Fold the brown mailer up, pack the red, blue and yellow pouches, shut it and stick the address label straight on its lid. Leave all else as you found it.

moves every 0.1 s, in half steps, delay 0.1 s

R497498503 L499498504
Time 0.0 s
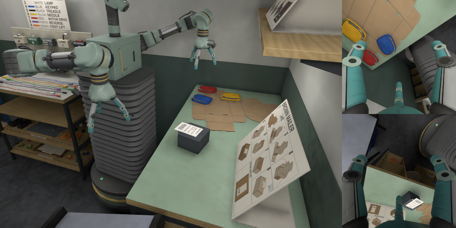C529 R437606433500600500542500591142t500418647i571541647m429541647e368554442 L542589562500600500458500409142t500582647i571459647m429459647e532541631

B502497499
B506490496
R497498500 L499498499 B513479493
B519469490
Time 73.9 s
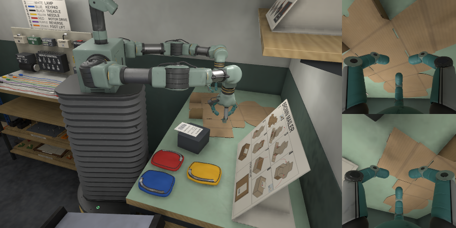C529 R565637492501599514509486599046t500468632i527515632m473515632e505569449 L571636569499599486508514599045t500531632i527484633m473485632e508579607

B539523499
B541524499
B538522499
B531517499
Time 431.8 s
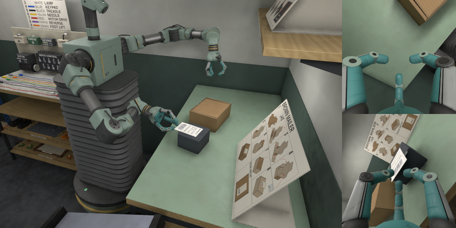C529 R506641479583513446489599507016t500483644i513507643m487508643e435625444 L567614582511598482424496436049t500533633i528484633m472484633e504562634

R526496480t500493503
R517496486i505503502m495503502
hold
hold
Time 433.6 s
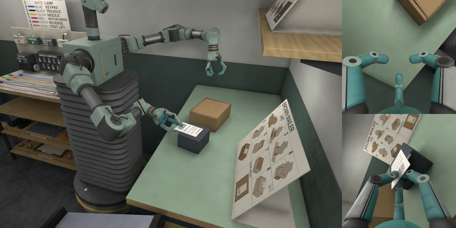C529 R510641476583514446489599507004t500491647i510506647m491506647e436622443 L567614582511598482424496436049t500533633i528484633m472484633e504562634

Ri494496499
Rt500506498i495497497m506496497
R499496499t500509496i491495494m510494494
R499488499t500512495i488494492m512493493
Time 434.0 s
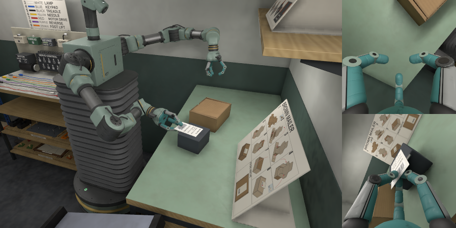C529 R510641476583514446489599507002t500490647i508504648m492505647e436622443 L567614582511598482424496436049t500533633i528484633m472484633e504562634

R497480500
R496470501t500510495
R493462501i490493493
R490456504
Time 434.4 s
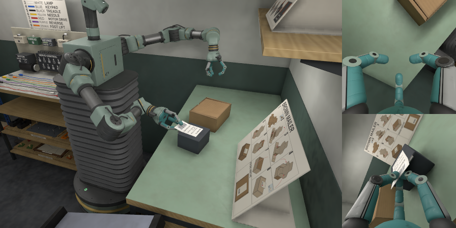C529 R510637476583514446489599507000t500493647i506505646m494505646e437621442 L567615582510598482424496436049t500533633i528484633m472484633e504562634

R490454504e507486496
R494466503
R497480500
R497492500
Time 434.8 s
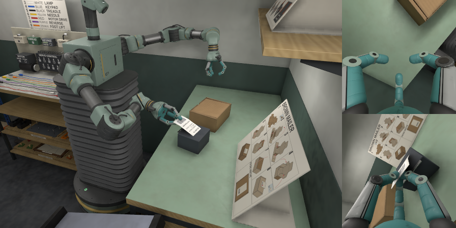C529 R509631477583514447488599507000t500493647i506505646m494505646e437619442 L567614582511598482424496436049t500533633i528484633m472484633e504561634

hold
hold
R497472500 L503498477500502497500
R499446501 L509498455501506493500
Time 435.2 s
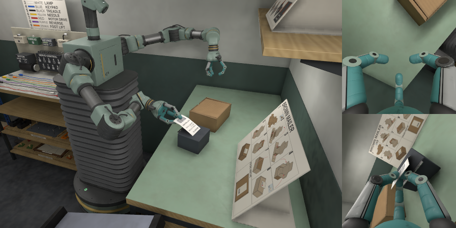C529 R509631477583514446488599507000t500493647i506505646m494505646e437620442 L567614582511598482424496436049t500533633i528484633m472484633e504562634

R506428509 L513500436501508490500
R514430520 L514500432501508490500
R528448540 L513500434501508490500
R539470557 L513500434500508489500
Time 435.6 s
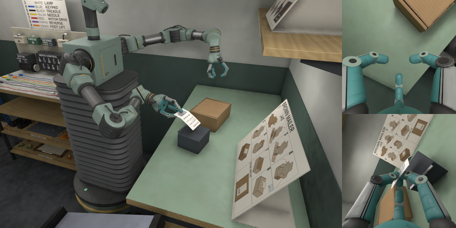C529 R510621478583514446488599507000t500493647i506505646m494505646e439618443 L570615573514597482421500438049t500533633i528484633m472484633e506562628

R549486567e559494562 L513502434500508489500
R552494572 L514502435499508490500
R552496572500498500500 L514502435500508492500
R552498572 L514500432501508490500
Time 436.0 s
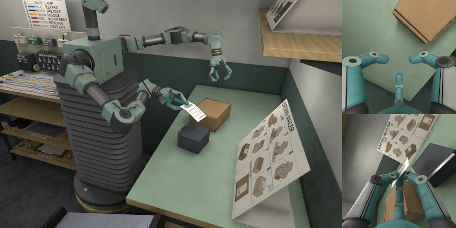C529 R518618488583514446488599507000t500493647i506505646m495505646e448619454 L573616562519597482418505442049t500533633i528484633m472484633e508562619

R552498570 L514500432501508490500
R552498570 L513500434500506489500
R552496570e546470567 L513500434500506489500
R551496571e545466568 L513500434500508489500
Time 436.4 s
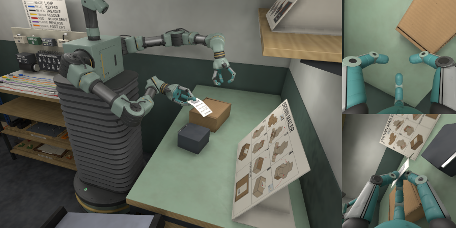C529 R528618501583514447488599507000t500493647i506505646m495505646e457617466 L576616551523595481416510446049t500533633i528484633m472484633e509563608

R551498571 L513500434500508489500
R551498571 L513500434501508490500
R551498571500498500500 L513500434501508490500
R549496567 L510500436501508490500
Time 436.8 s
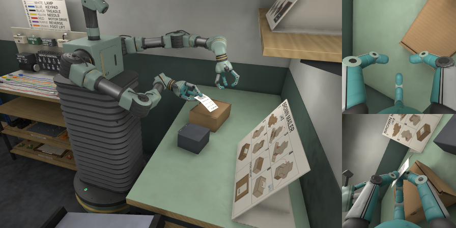C529 R538618513583514447488599507000t500493647i506505646m495505646e464613479 L579617539528594480415515450049t500533633i528484633m472484633e509564597

R532496547 L504500456
L500498477
hold
hold
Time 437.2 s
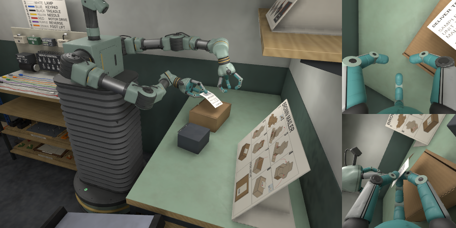C529 R545618522584514447488599507000t500493647i506505646m495505646e468609489 L581617531531593480414518453049t500533633i528484633m472484633e508565587

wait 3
R497498497
hold
hold
R496504499501496499500 L489502494
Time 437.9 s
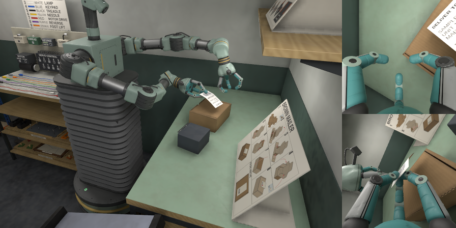C529 R544618522584514447488599507000t500493647i506505646m495505646e468609488 L582617531531593480414519453049t500533633i528484633m472484633e508565587

R493512499501492499500 L483508486
R493518499503488497500 L480514480
R493520499503488497500 L482516479
R493518499503488497500 L482514479
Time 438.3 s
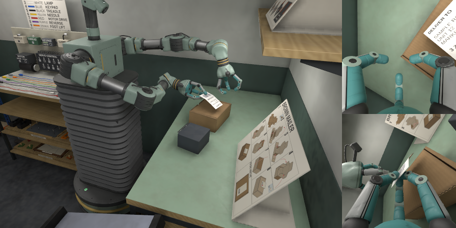C529 R544620522586513452489599507000t500493647i506505646m495505646e467609486 L580619529531593480414519453049t500533633i528484633m472484633e508566587

R493518499503488500500 L482514479
R494518500504486499500e500486475 L482514479
R494518500503488497500e500484477 L480516480
R496512499501492499500e500490486 L485510484
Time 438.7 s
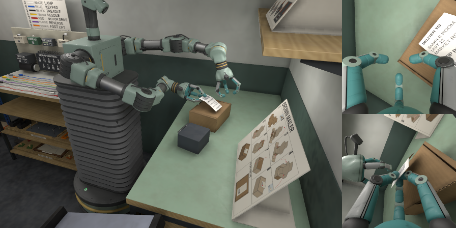C529 R544624522590513458489599509000t500493647i506505646m495505646e467608482 L578622525531593480414519453049t500533633i528484633m472484633e508568586

Re500494494 L490504493
hold
hold
hold
hold
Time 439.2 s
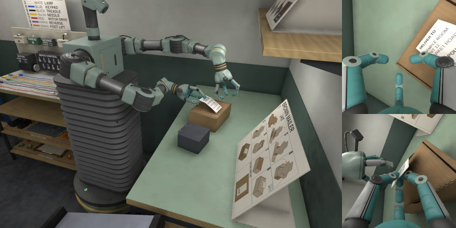C529 R543626522591513461489599509000t500493647i506505646m495505646e466607480 L577623523531593480414519453049t500533633i528484633m472484633e508568586

R496502499 L484500487
R494508500 L473506473
R493512501503500503500 L462510462
R493512501504500504500 L461512460
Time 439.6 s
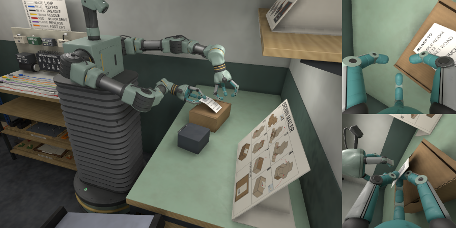C529 R543627522591513461489599509000t500493647i506505646m495505646e466608480 L574624521531593480414519453049t500533633i528484633m472484633e508569585

R493510501507500507500 L461512460
R493510501506500509500 L463516463
R494510503507500510500 L466520466
R494510503507500510500 L469522472
